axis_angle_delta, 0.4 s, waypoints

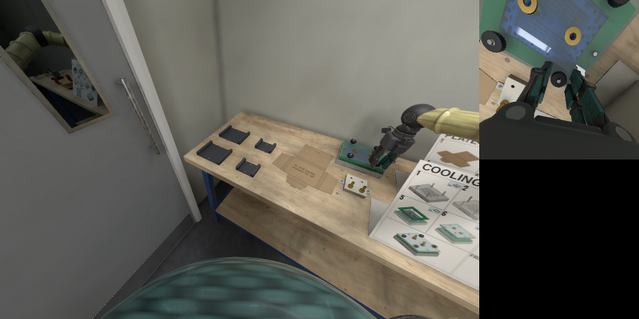R 672 -617 80, 0 0 -100, -25 -97 0, 35. Base. Camera 133 0 598, 72 3 -70, 4 -100 0

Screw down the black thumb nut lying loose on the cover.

position: 0.0 0.1 0.0; rotation: 0.01 0.00 -1.00 6.8; gripper: 1.8
